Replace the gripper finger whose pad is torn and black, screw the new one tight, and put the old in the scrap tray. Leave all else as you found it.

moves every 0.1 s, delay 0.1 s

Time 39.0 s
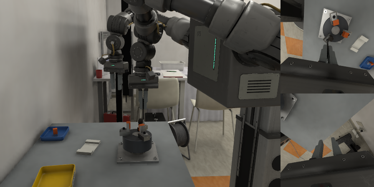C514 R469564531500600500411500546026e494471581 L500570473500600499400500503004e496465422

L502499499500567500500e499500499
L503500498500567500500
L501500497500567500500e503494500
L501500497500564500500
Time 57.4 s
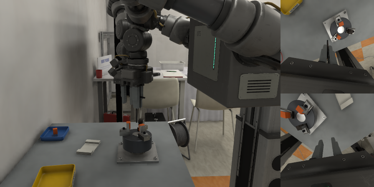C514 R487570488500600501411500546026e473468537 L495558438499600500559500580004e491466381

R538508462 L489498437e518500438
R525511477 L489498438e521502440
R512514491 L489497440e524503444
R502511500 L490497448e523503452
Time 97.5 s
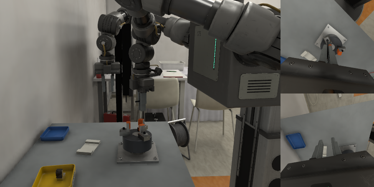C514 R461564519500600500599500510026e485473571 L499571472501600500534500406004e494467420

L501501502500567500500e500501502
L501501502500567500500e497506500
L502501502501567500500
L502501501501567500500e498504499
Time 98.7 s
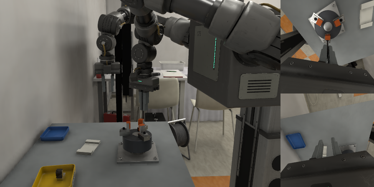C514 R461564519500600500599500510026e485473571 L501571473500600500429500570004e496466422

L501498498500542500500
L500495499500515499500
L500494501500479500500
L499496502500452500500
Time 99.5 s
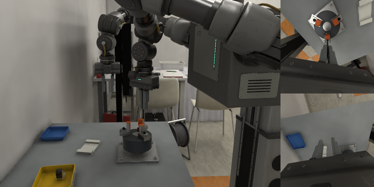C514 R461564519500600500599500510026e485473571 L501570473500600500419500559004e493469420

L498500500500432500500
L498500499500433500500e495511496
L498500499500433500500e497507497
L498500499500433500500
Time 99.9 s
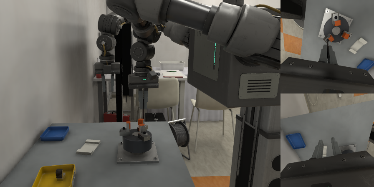C514 R461564519500600500599500510026e485473571 L500570473501600500404500474004e491475418

L498500499500432500500e497507497
L499500498499433500500
L499500497499433500500e499502498
L500500497500433500500e499501497
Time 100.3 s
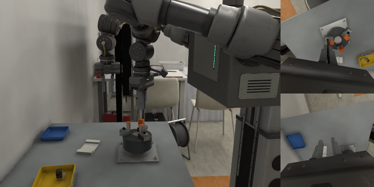C514 R461564519500600500599500510026e485473571 L499570473501600500460500408004e489477417

L501499497500433500500
L501499497500433500500e499499497
L502500498500433500500e500499499
L502500498500433500500
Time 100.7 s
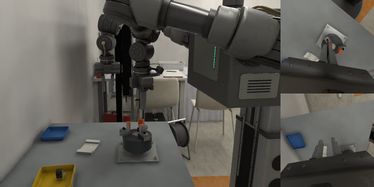C514 R461564519500600500599500510026e485473571 L500570472501600500546500411004e489478415

L503500499500433499500e500500499
L502500499500433499500e501497500
L502500499499432500500
L503500500500433500500e501498502
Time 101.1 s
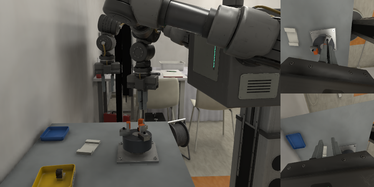C514 R461564519500600500599500510026e485473571 L500570471500600501598500481004e489478415

L503500501500433500500
L502500501500437500500e500501501
L502503501500458500500
L500505500500481500500
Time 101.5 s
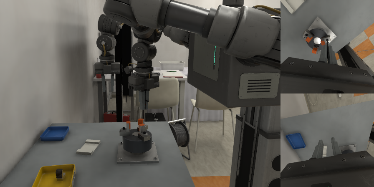C514 R461564520500600500599500510026e485473571 L501570471500600500577500564004e489479416

L500505500
hold
hold
L500501499500525500500
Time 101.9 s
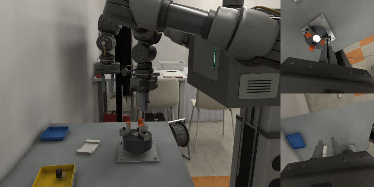C514 R461564519500600500599500510026e485473571 L501571471500600500565500576004e488480416

L499501499500550500500
L498501499500565500500
L498501499500567500500e504488502
L498501500500568500500
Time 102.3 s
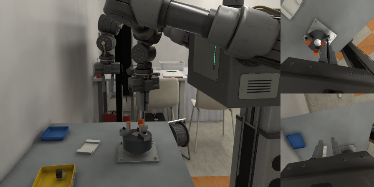C514 R461564519500600500599500510026e485473571 L501571471500600500594500534004e489478416

L498501500500568500500
L498501501500567500500e506487505
L498501501500567500500
L499501502500567500500
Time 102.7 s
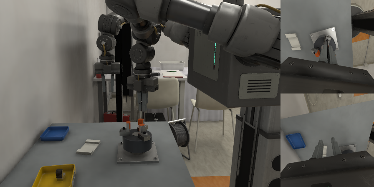C514 R461564519500600500599500510026e485473571 L500571471501600500585500447004e491473417

L499501502500567500500e508487508
L500501502500567500500
L500501502500567500500
L501501502500567500500e505495507
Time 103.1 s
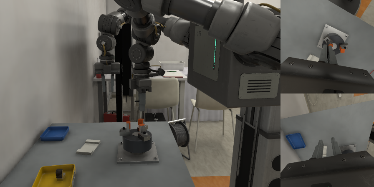C514 R461564519500600500599500510026e485473571 L499571472501600500512500401004e494468420

L501501502501567500500
L502501502501568500500e498504500
L502501501501567500500
L502501501500567500500e497506500
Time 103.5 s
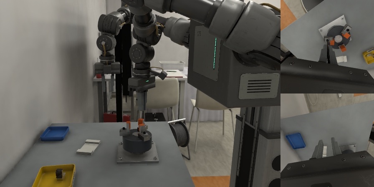C514 R461564519500600500599500510026e485473571 L500571473500600500430500429004e495466422

L503501501500568500500
L503501500500567500500e498504499
L503501499500567500500
L502501499500567499500e498503498
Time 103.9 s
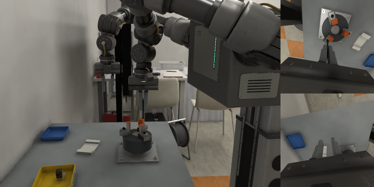C514 R461564519500600500599500510026e485473571 L501571473500600499401500511004e495467422

L502501498500567499500e498503498
L502501498500567500500
L502501498500563500500e501497499
L501498499500543500500e499500497
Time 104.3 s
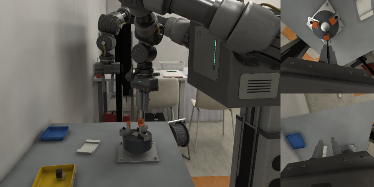C514 R461564519500600500599500510026e485473571 L501571473500600500445500584004e495467422

L500495499500515499500
L500494501500479499500
L500496501500452500500
L499499502500437500500
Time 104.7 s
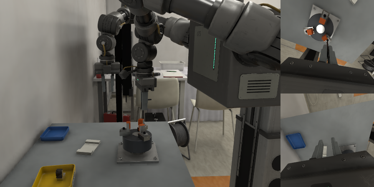C514 R461564520500600500599500510026e485473571 L501570472500600500470500595004e495467420

L498500502500433500500
L497501501500433500500
L497500500500434500500
L498500500499433500500
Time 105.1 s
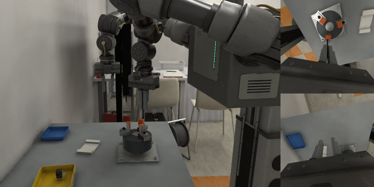C514 R461564519500600500599500510026e485473571 L501570473500600500408500540004e492472419

L499500500499433500500e497507499
L498500499499433500500
L498500498500433501500
L498500498500433501500
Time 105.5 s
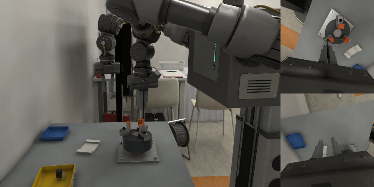C514 R461564519500600500599500510026e485473571 L500570473501600499412500453004e490476418

L499500497500432500500e499501497
L499500498500432500500
L500499497500433500500e500499498
L501500498500434500500e500498498
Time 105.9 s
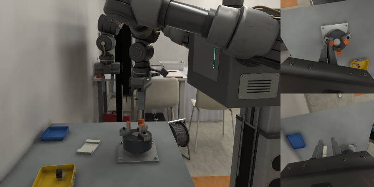C514 R461564519500600500599500510026e485473571 L499570472500600500482500402004e489478416

L501500497500434500500
L502500498500433500500e499500498
L502500498500432499500e500498498
L502499499500433500500
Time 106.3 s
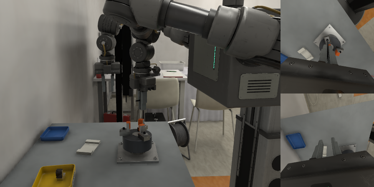C514 R461564519500600500599500510026e485473571 L500570471500600501565500424004e489479415

L503500499500433500500e501497500
L503500500500433500500e501498501
L502500500500433499500
L503500501500433499500e499504501
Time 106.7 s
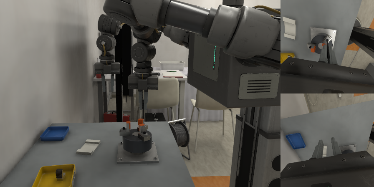C514 R461564519500600500599500510026e485473571 L500570471500600501600500503004e489477415

L502500501500437500500e501498502
L501503500500458500500
L501505500500481500500
L501505500
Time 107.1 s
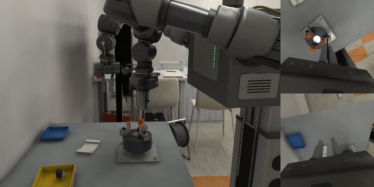C514 R461564519500600500599500510026e485473571 L501570471500600500568500573004e489478416

hold
hold
L500501499500525500500
L499501499500550500500e503490501
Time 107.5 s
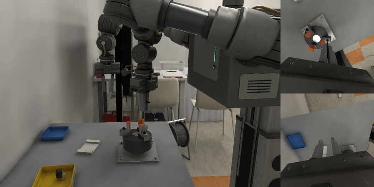C514 R461564519500600500599500510026e485473571 L501571471500600500565500576004e489479416

L498501499500565500500
L498501499500567500500
L498501500500567500500e506487504
L498501500500568500500
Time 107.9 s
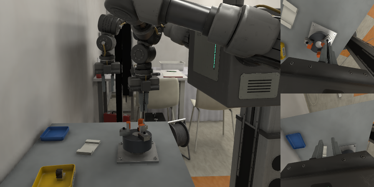C514 R461564519500600500599500510026e485473571 L501571471500600501599500512004e490475416

L498501501500568500500
L498501501500568500500e507488507
L499501502500567500500
L499501502500567500500
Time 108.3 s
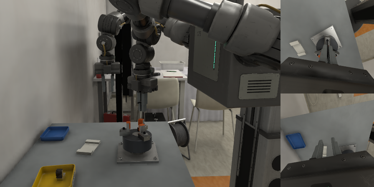C514 R461564519500600500599500510026e485473571 L500571471501600500571500429004e492470418

L500501502500567501500e509487510
L500501502500567500500e505494506
L501501502500567500500
L501501502500567500500e499504502
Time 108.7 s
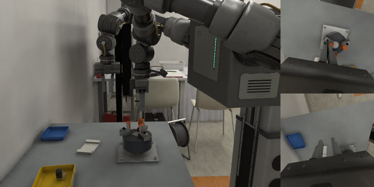C514 R461564519500600500599500510026e485473571 L499571472500600500490500401004e495466421

L502501502501567500500e499502501
L502501501500567500500e496507499
L502501501500568500500
L502501501500567500500e497506499
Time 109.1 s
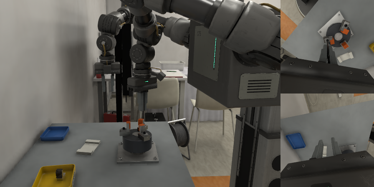C514 R461564519500600500599500510026e485473571 L500571473500600500416500446004e495466422

L503501500500568499500
L503501499500567500500e497504498
L502501499500567500500
L502501498500566499500e500500499
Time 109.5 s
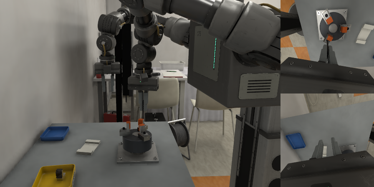C514 R461564519500600500599500510026e485473571 L501571473500600500405500533004e495467422

L502501498500566499500e499502498
L502501498500563500500
L501498498500542500500
L501495499500515500500
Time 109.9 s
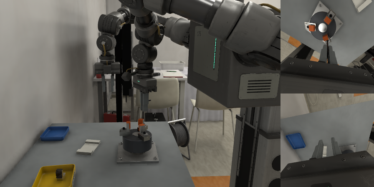C514 R461564519500600500599500510026e485473571 L501572472499600500464500593004e495467422

L500494501500479499500
L499496502500452499500
L498499502500437500500
L498500501500433500500
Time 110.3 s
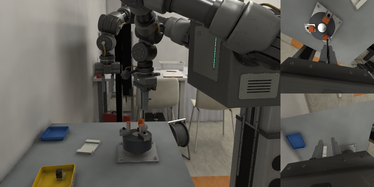C514 R461564520500600500599500510026e485473571 L501570473500600500453500588004e495467421

L498500501500433500500
L498500501500433500500
L498500500499433500500
L498500499499433500500
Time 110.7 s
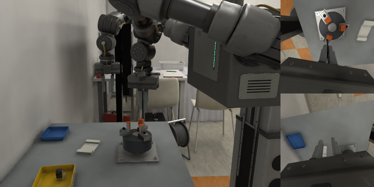C514 R461564519500600500599500510026e485473571 L501570473500600500402500518004e492473419

L498500499500433500500e496508496
L498500499500433500500
L498500498500433500500e497506496
L499500498499433500500
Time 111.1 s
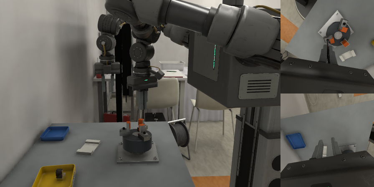C514 R461564519500600500599500510026e485473571 L500570473501600500424501435004e490477417

L499500497499433500500e499501498
L500500497500432500500e500500499
L501499497500433500500
L502500497500433500500e500500499
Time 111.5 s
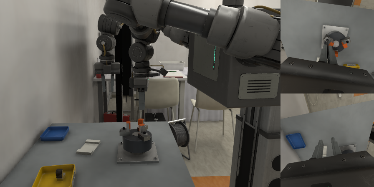C514 R461564519500600500599500510026e485473571 L499570472501600500503500400004e489478416

L502500498500433500500e500499499
L501500498499433500500e500498499
L502500499500433500500e501497500
L502500499500433500500
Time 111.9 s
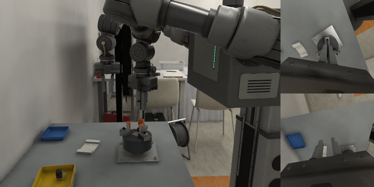C514 R461564519500600500599500510026e485473571 L500570471500600500580500440004e489478415

L503499500500433500500e500500500
L503500500500432499500e501499502
L502500501500433500500
L502501501500437500500
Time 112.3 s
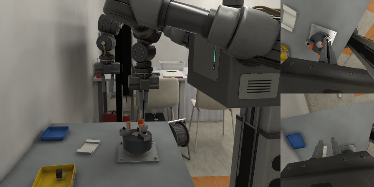C514 R461564519500600500599500510026e485473571 L501570471500600500597500525004e489478416

L502503501500458500500
L501505500500480500500
L501505500
hold
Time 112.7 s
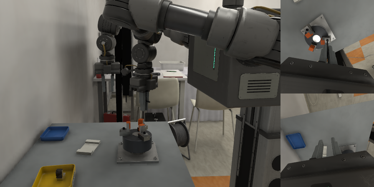C514 R461564519500600500599500510026e485473571 L501571471500600500566500575004e488481416

hold
L499501499500524499500e502493500
L499501499500548499500
L498501499500563500500
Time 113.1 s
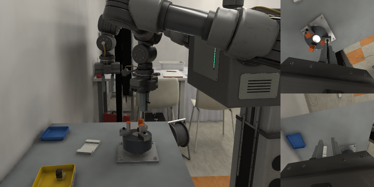C514 R461564519500600500599500510026e485473571 L501572471500600500571500570004e488481416

L498501499500565500500
L498501499500565500500e504488502
L498501500500565500500
L498501501500565500500
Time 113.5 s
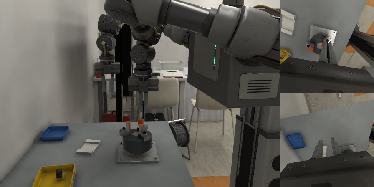C514 R461564519500600500599500510026e485473571 L500572471500600501600500494004e489476416

L498501501500565500500e507487506
L499501501500564500500
L499501502500565500500
L500501502500564500500
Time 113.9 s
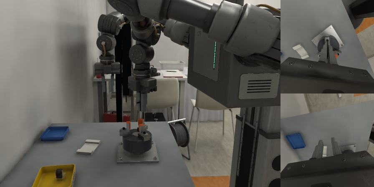C514 R461564519500600500599500510026e485473571 L500572471501600500561500421004e492471418

L500501502500564500500e508487509
L501501502501564500500
L501501502501565500500e503496504
L501501502500564500500
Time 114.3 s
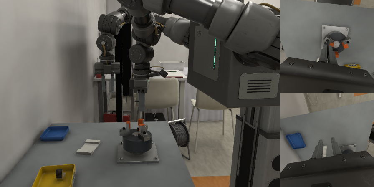C514 R461564519500600500599500510026e485473571 L499572472501600500480500402004e495467421

L502501502500564500500e498505501
L502501501500564500500
L502501501501564500500e497507499
L502501500500564500500
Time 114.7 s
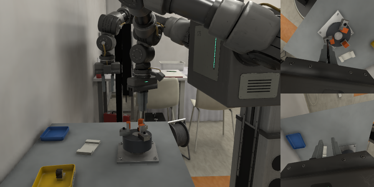C514 R461564520500600500599500510026e485473571 L500572473500600499413500451004e495467422

L502501500500563500500e497505498
L502501499500564500500
L502501499500564499500e499501499
L502501498500564499500e498502497
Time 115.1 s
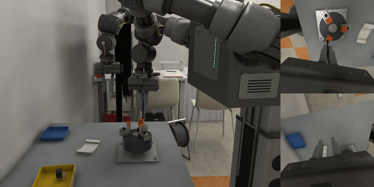C514 R461564519500600500599500510026e485473571 L501572473499600499406500534004e495467422

L502501498500564500500
L502501498500564500500
L501501498500564500500e499500498
L501501498500564500500
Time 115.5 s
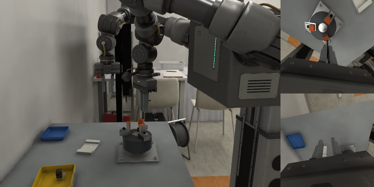C514 R461564519500600500599500510026e485473571 L501572472499600500463500593004e495466422

L500501498500560499500
L500501498500541499500
L500501499500519500500
hold
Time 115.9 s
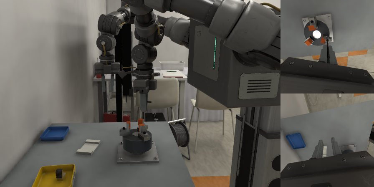C514 R461564519500600500599500510026e485473571 L501572472500600500535500594005e496465422

hold
hold
L500500500501489500500
L501499501500478500500
